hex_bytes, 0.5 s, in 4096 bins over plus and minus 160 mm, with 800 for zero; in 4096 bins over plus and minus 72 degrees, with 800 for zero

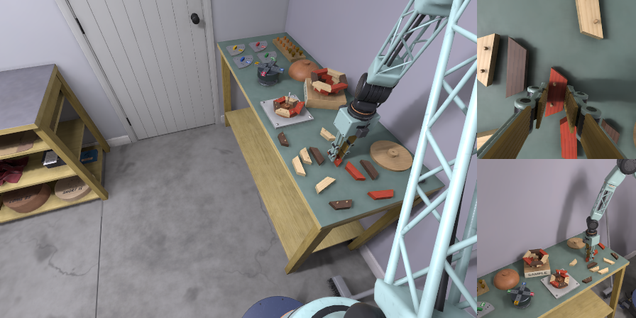R 432 765 627, 0 100 0, 97 0 25, 29. Base. Camera 795, 0 78 62, 100 0 0

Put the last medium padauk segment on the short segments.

802801753800800800E2E800800800
